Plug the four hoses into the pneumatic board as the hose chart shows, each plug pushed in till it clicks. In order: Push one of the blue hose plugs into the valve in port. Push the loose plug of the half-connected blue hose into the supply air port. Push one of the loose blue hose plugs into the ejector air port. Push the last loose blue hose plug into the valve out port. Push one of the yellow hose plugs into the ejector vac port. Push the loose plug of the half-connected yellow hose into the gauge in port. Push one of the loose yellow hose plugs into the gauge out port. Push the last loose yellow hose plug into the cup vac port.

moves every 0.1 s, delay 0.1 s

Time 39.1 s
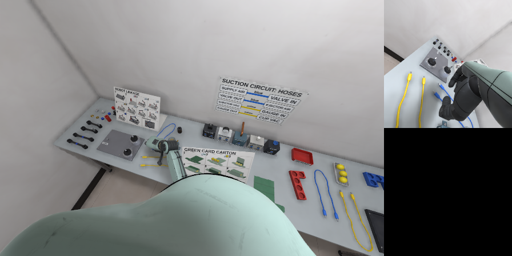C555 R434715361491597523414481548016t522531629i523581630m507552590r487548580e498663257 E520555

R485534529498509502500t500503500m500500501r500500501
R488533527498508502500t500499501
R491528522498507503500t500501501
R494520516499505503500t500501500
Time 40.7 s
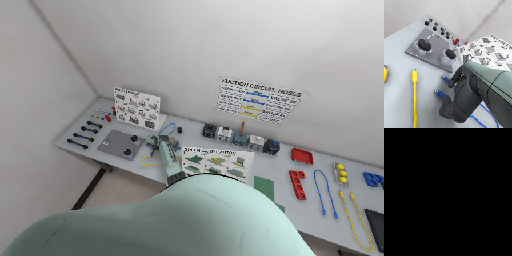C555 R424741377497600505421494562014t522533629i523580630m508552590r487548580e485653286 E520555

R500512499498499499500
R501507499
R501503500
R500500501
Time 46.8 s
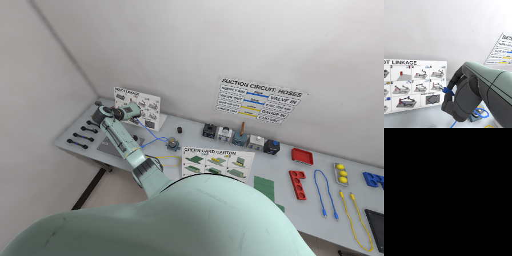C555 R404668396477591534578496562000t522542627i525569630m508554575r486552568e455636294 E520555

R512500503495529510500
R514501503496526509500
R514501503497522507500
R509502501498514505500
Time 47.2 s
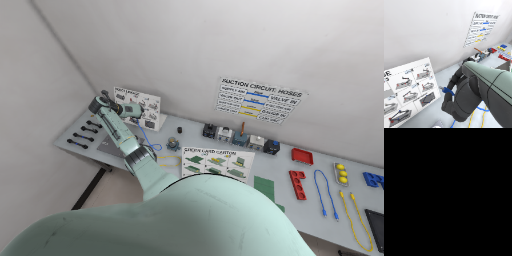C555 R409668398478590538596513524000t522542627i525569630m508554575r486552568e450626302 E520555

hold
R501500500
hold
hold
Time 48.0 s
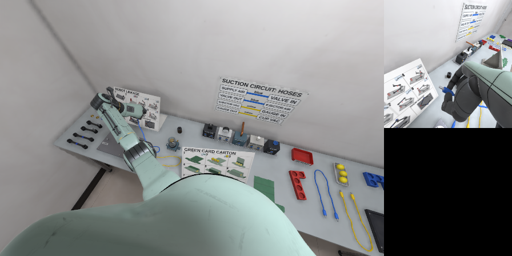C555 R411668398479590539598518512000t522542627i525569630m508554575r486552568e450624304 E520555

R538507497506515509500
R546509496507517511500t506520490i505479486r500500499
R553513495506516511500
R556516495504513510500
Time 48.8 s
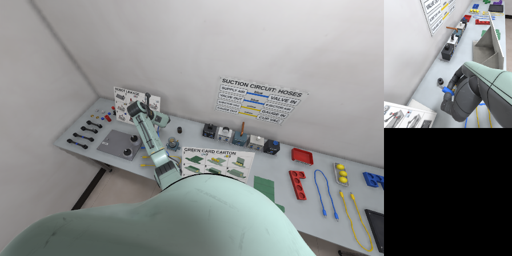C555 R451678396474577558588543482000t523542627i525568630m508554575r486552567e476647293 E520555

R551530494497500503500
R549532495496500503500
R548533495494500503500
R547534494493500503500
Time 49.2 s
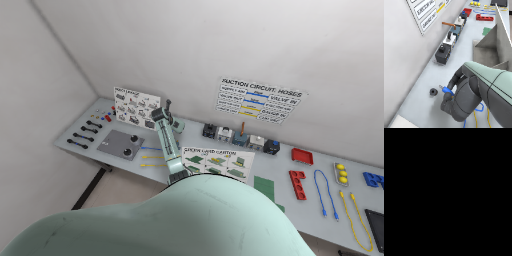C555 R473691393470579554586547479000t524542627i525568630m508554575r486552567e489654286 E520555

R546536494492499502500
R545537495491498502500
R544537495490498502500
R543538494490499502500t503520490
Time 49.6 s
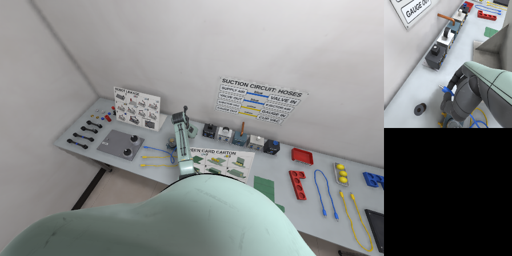C555 R493707390466583543584548475000t524542627i525568630m508554575r486552567e497655285 E520555

R541538494489498502500
R539538495488498502500
R533532497490498501500
R526527498492498501500
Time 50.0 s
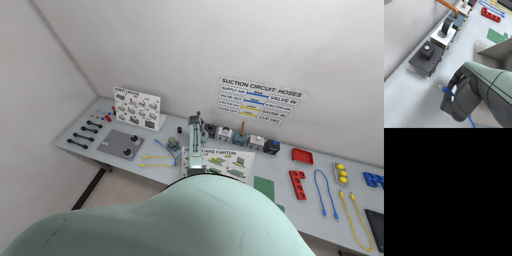C555 R511725388461588528583547470000t524542627i525568630m508554575r486551567e505652292 E520555

R516520503495499500500
R508513508
R503506506
hold
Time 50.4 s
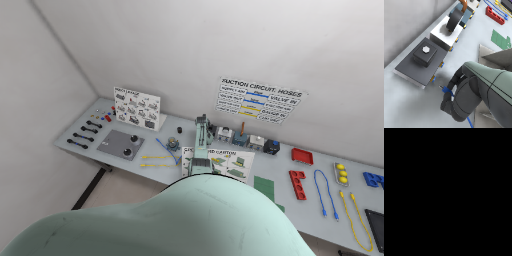C555 R519734388459589519583545468000t524542627i525568630m508554575r486552567e508647300 E520555

hold
hold
hold
hold
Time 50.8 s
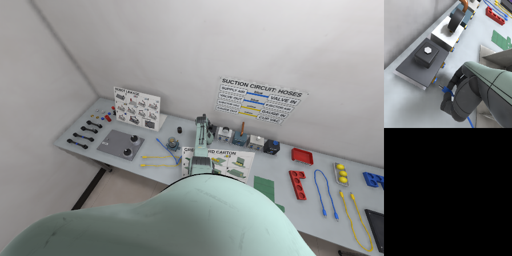C555 R520735389460589520583545468000t524542627i525568630m508554575r486552567e508647301 E520555

R500500502499499500500t502520491
R501500504498497501500
R502500506498497501500
R502500505499497501500
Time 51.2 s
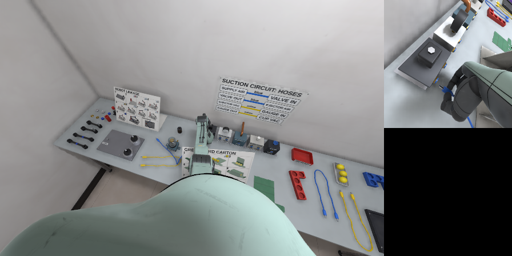C555 R520735390458589517584545469000t523542628i525568630m508554575r486552567e509645303 E520555

R501499503
hold
hold
hold
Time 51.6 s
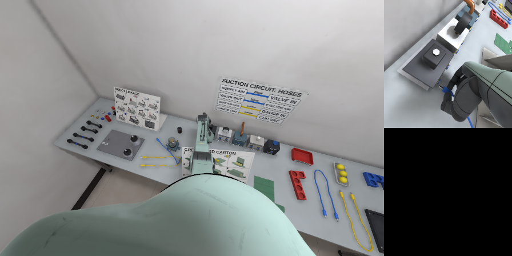C555 R520735391457589516584545470000t523542628i525568630m508554575r486552567e509643305 E520555

hold
hold
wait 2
R500500500499500500500
R501500501498501500500
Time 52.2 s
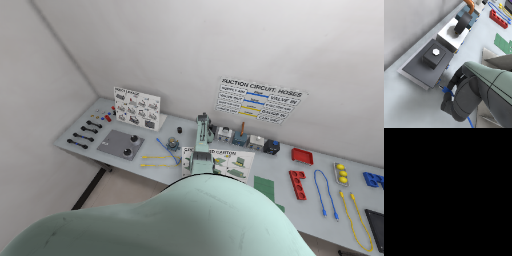C555 R520735391458589516584545470000t523542628i525568630m508554575r486552567e509643305 E520555

R501499502
R501499503
R501500503
R502500504i505479485
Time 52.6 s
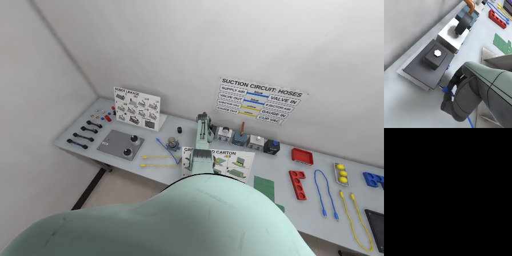C555 R520735391458589515584545469000t523542628i525568630m508554575r486552567e510641307 E520555

R502500504
R502499505
R501499505
R501499505
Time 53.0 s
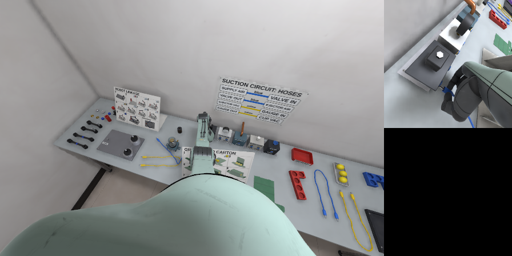C554 R521735393458589514584545469000t522542627i524569630m508554575r486552567e510640310 E520555

hold
hold
R500498501
R499498498
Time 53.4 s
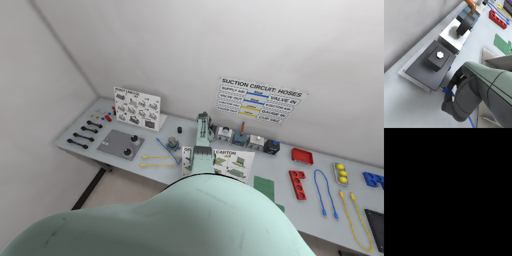C554 R521735393458589515584545469000t522542627i525569630m508554575r486552567e510639310 E520555

R498500495
R498500493
R498500495
hold
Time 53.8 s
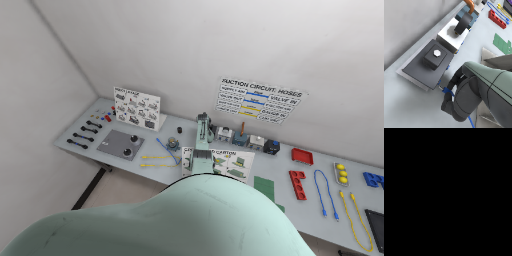C555 R520735391458589515584545469000t522542628i525568630m508554575r486552567e509642306 E520555

hold
hold
hold
R501499500500502500500
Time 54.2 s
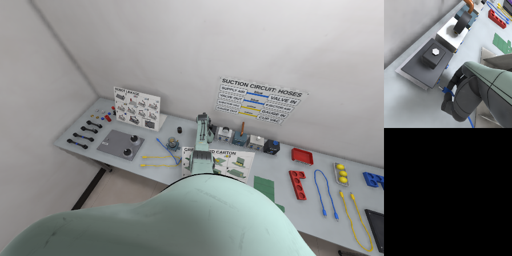C555 R520735390458589515584545469000t522542628i525568630m508554575r486552567e509643306 E520555

R501499500499504500500
R501499501
R501500503500501500500
R501500504
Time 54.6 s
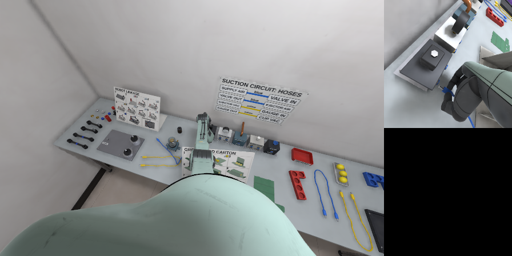C555 R520734391458589516583545465000t522542628i525568630m508554575r486552567e510642307 E520555

R501500503
R501500503
R501500504
R502499505
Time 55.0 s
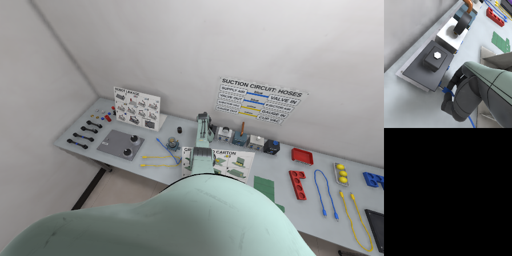C555 R521735392458589516582545465000t522542628i525568630m508554575r486552567e510640309 E520555

R502499506
hold
R501498506
Rt505519492i505478484
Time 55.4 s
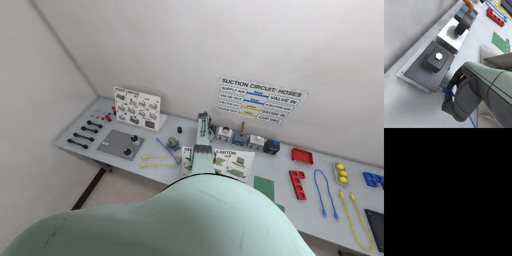C554 R521735393458589516582545465000t521543627i524569630m508554575r486552567e510638312 E520555

hold
hold
hold
R501499505
R500499504
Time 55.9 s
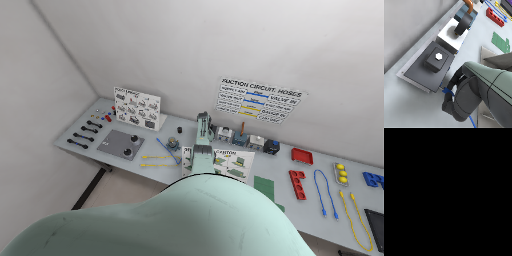C554 R521735393458589516582545465000t521543628i525569630m508554575r486552567e510638312 E520555

hold
R500498503
R500498502
hold
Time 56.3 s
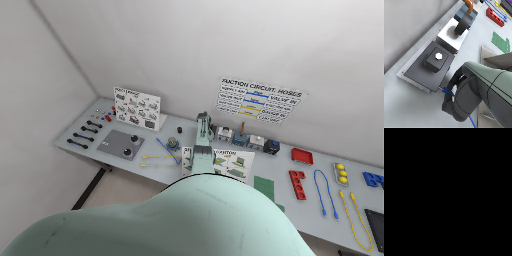C555 R521735393458589516582545465000t521543628i525569630m508554575r486552567e510639311 E520555

R500499501
R501499500
R501500501
R501502500
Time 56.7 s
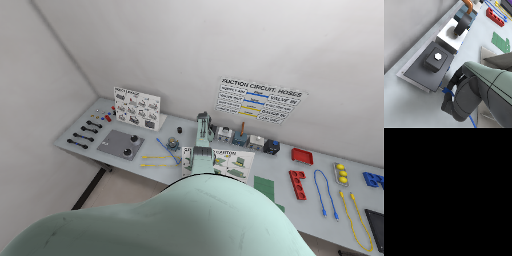C555 R521734393458589516582545465000t522542628i525568630m508554575r486552567e510640310 E520555

hold
R501501501
R501501502
R501500503
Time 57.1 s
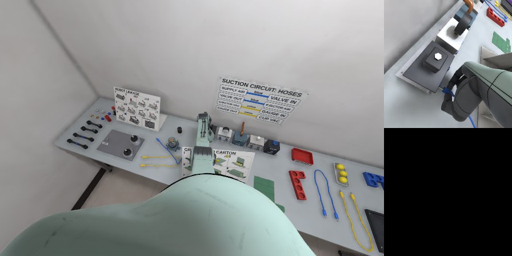C555 R521735392458589516582545465000t522542628i525568630m508554575r486552567e510639310 E520555

hold
R500498503
R500499502
R499500501
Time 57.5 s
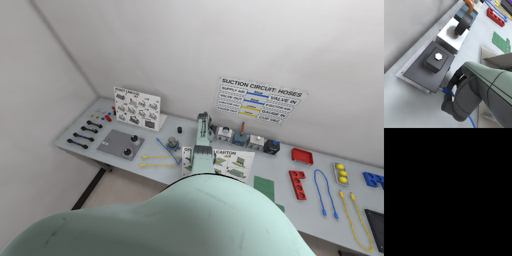C555 R521735393458589516582545465000t522542628i525569630m508554575r486552567e510639311 E520555

R499501501
R498500500
hold
R499499502
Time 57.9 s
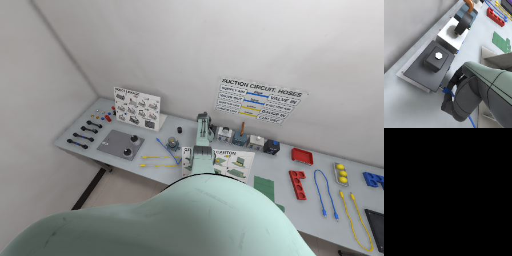C555 R521735393458589516582545465000t522542628i525568630m508554575r486552567e510639310 E520555

R500500503
R501500503
R502499503
R501498502
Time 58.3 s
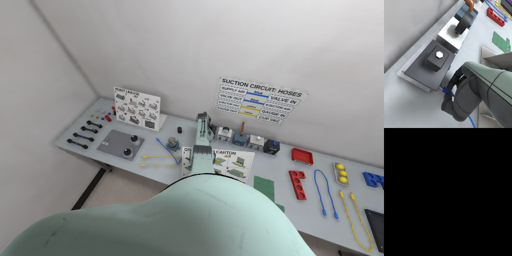C554 R520735393458589516582545465000t522542628i525569630m508554575r486552567e510639311 E520555

R500497501
hold
hold
R501498500
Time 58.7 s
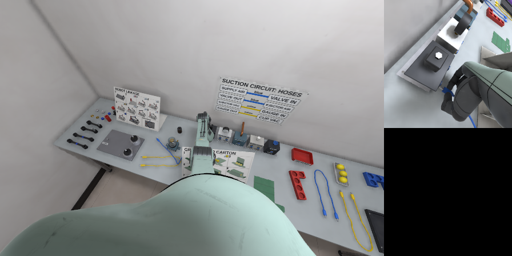C555 R520735393458589516582545465000t522542628i525569630m508554575r486552567e510640310 E520555

hold
R501500502
R501501503
hold
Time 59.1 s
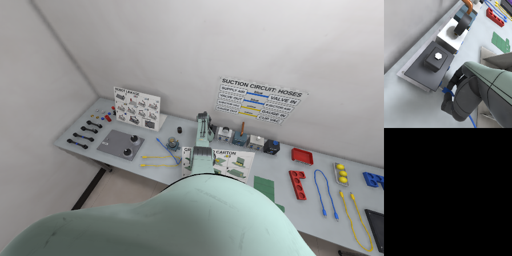C555 R521734393458589516582545465000t522542628i525569630m508554575r486552567e510640310 E520555

hold
R502498501
R502499500
hold
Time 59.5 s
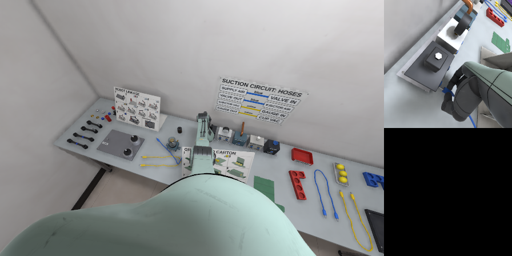C555 R521734393458589516582545465000t522543628i525569630m508554575r486552567e510640310 E520555

R502500500
hold
hold
R501500502
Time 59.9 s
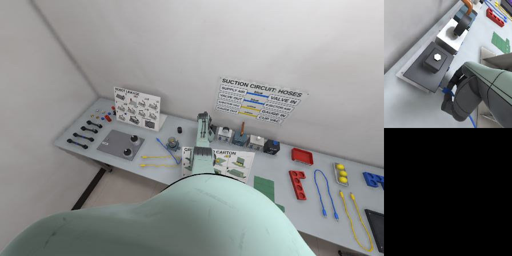C555 R521734392458589516582545465000t522542628i525568630m508554575r486551567e510640309 E520555

hold
R501500503t505518492i505478483
R501499503
R501499501
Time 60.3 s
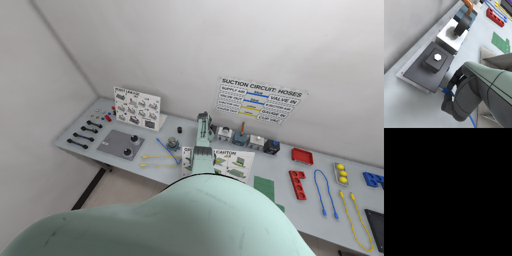C554 R521735393458589516582545465000t522542628i525569630m508554575r486552567e510639310 E520555

R501501501
hold
R501501500
R501502500
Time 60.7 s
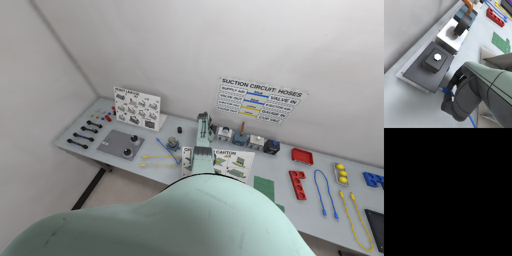C555 R521735392458589516582545465000t523542628i525568630m508554575r486552567e510640310 E520555

hold
R499501500
hold
R499500502
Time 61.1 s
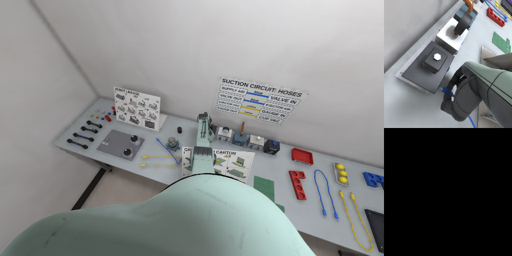C555 R521735392458589516582545465000t523542628i525568630m508554575r486552567e510640309 E520555

hold
R501500503
R501499503
R500499502
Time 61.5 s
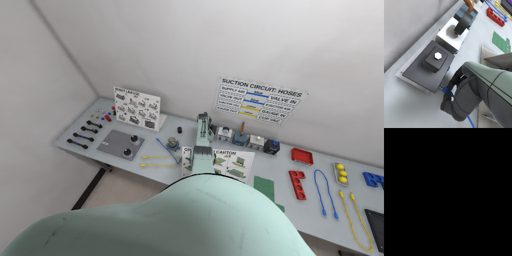C555 R521735393458589516582545465000t524542628i525568630m508554575r486552567e510639311 E520555

R499500501
R499501502
R499501501
R499499499
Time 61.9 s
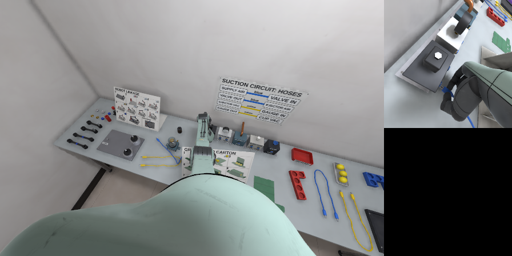C555 R521735393458589516582545465000t524542628i525568630m508554575r486552567e510639310 E520555

R500499499
R501500502499499501500
R501500505498499501500
R502500505497499500500
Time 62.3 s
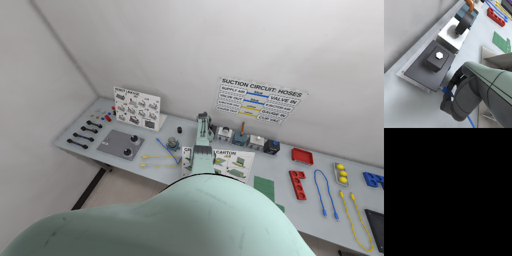C555 R521735393458589515582545466000t524542628i525568630m508554575r486552567e510638312 E520555

R502500506498498500500
R502499507498498501500
R503496510499499501500
R502497506500499501500
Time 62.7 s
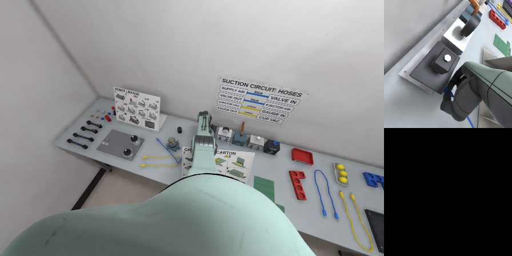C555 R521736395456589511583545466000t524542628i525568630m508554575r486552567e512629320 E520555

hold
Rt502521487i504480487
hold
hold
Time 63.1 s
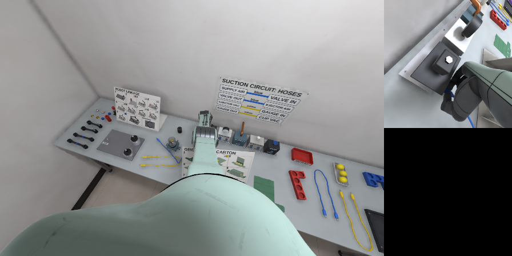C554 R522736395455589510582545466000t523542628i525568630m508554575r486551567e513624325 E520555

hold
hold
R500501501500500500500
hold
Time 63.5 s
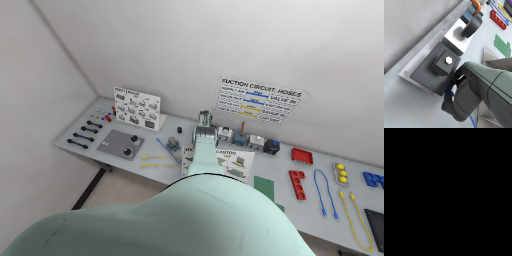C554 R522736395455589510582545466000t522543628i525569631m508554575r486551567e512624325 E520555

hold
hold
hold
R499498501
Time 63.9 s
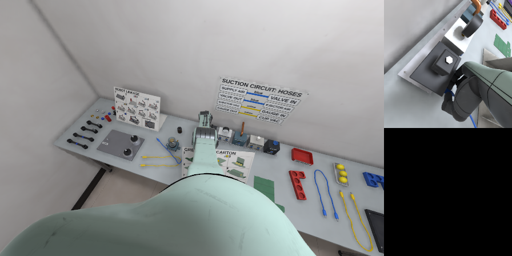C555 R522736395455589510582545466000t522543628i525569631m508554575r486552567e513624324 E520555

R498497501
R499497502
R500498503
R501498504
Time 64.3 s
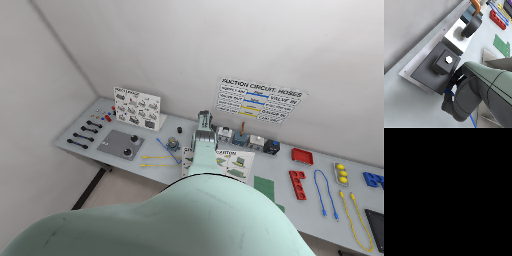C555 R522735395456589510582545466000t522543628i525569631m508554575r486551567e512627322 E520555

hold
Rt505520489i504479486
hold
hold
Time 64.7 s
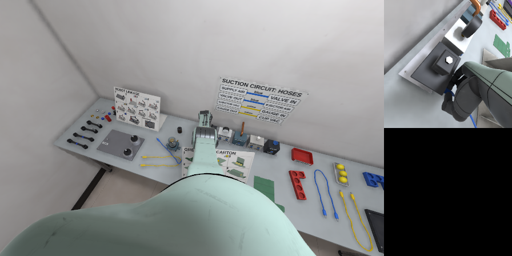C555 R522735395455589510582545465000t521543628i525569631m508554575r486552567e513624325 E520555

hold
R500499501
R499499497
R497499492
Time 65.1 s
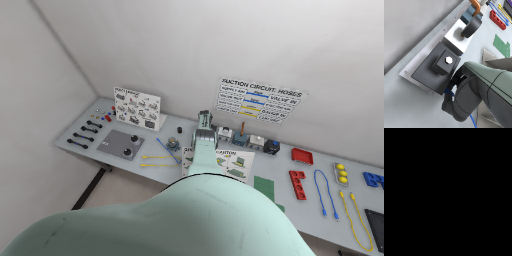C555 R522735395456589510582545466000t522543628i524569631m508554575r486552567e512626323 E520555

R496500488
R495500486
R495500486
R497501490
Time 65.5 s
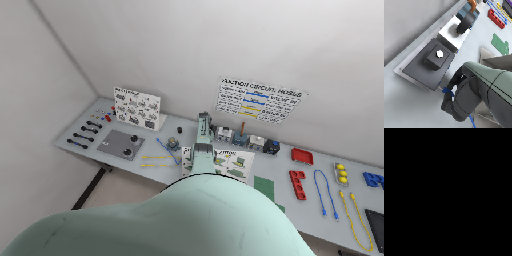C555 R520735390456589510583545466000t522543628i524569631m508554575r486551567e511637312 E520555

R499501496
hold
hold
R502499500504501499500
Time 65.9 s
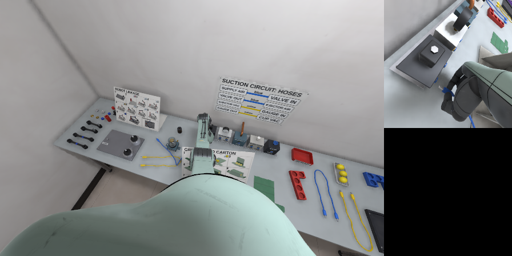C555 R519735388456589510582545466000t522543628i524569631m508554575r486551567e510641308 E520555

R504497500508502497500
R505497499510502497500
R505497501510502497500
hold
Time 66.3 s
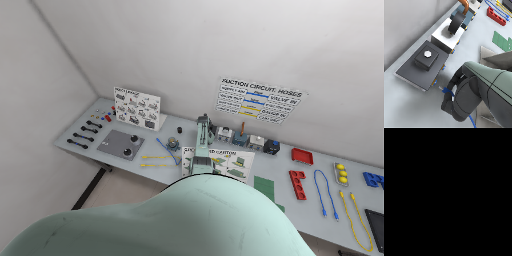C555 R521734389459589522583546469000t523543628i524569631m508554575r486551567e509647301 E520555

R501500501502501499500
hold
hold
hold
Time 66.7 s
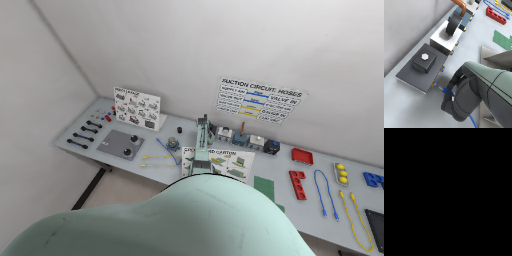C555 R522734389461589525584546469000t523543628i524569631m508554575r486551567e509649297 E520555

R500499501
R500500503
R501500504
R501500504
